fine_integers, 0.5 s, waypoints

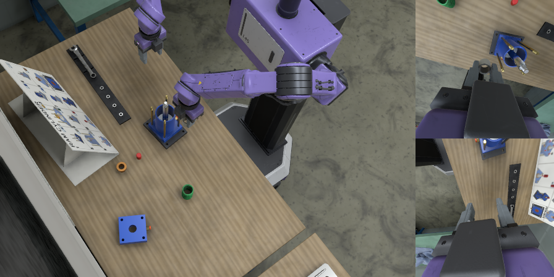R 401 -220 262, 0 0 -100, 100 6 0, 52. L 424 28 214, 0 1 -100, 12 -99 -1, 28. Base. Camera 901 584 1688, -30 -28 -91, -81 59 9
40087,-22002,26222,-21521,-22860,5,5190,42435,2847,21356,-31297,-1955,-44,2779,0,0,0

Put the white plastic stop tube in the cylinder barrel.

40083,-22002,26219,-21517,-22856,-5,5190,44463,-6082,25183,-31346,-1941,-52,1781,12,0,-1
